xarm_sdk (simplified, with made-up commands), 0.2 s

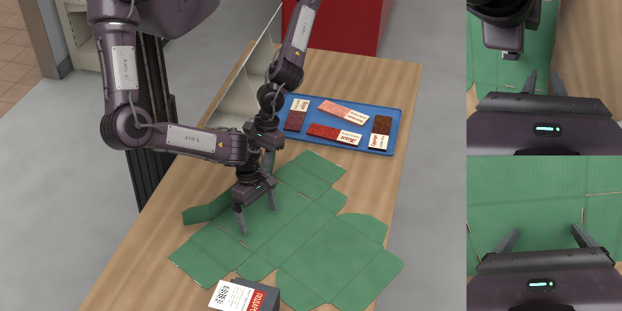R 378 -154 21, 24 -10 -97, -23 -97 5, 110. L 318 -37 85, 1 -33 -94, -98 20 -8, 30. Base. Camera 908 -1051 1168, -42 62 -66, 85 52 -5
right.set_servo_cartesian([377.7, -154.1, 21.1, 177.0, -14.9, -12.3])
right.set_gripper_position(850)
left.set_servo_cartesian([317.5, -37.1, 84.8, -175.0, -18.8, -103.1])
left.set_gripper_position(233)
base.move(0.0, 0.0, 0.0)

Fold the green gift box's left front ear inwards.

right.set_servo_cartesian([379.0, -156.5, 18.3, 179.7, -15.0, -13.0])
left.set_servo_cartesian([301.0, -13.5, 108.4, -174.6, -15.3, -103.2])
left.set_gripper_position(80)
base.move(-0.1, -0.1, 0.0)
